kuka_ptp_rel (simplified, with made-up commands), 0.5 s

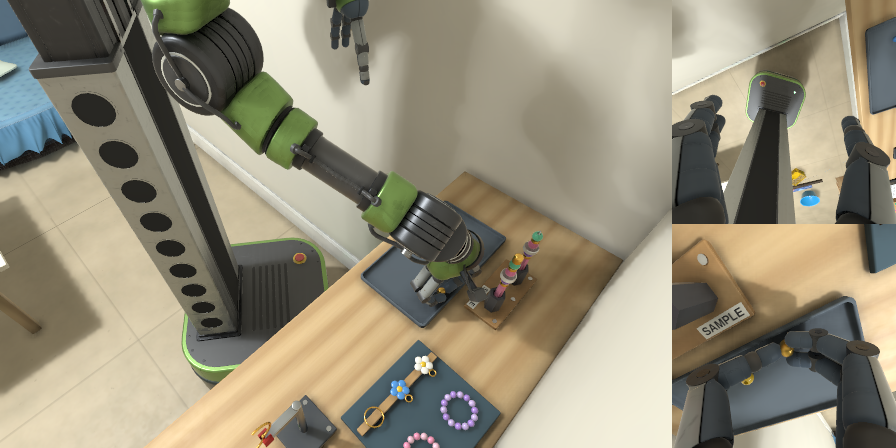R joints 32 -2 68 42 -45 108, 423 -375 12, 0 0 -100, -97 -26 0, 3, tips 0 -11 128, 12 10 130, -12 9 130. L joints -29 -19 125 31 -78 130, 319 23 255, 2 -2 -100, 18 -98 2, 126, tips 0 75 145, 12 -74 147, -12 -74 147. Torso joints 842. Base. Camera 202 -733 669, 6 64 -77, 99 -13 -3

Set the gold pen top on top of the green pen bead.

R: PTP_REL {A1 1.35, A2 -3.54, A3 17.54, A4 -1.59, A5 -17.76, A6 -3.60}
R: GRIP(0.0)
L: PTP_REL {A1 -0.01, A2 0.07, A3 -0.05, A4 -0.01, A5 -0.03, A6 0.03}
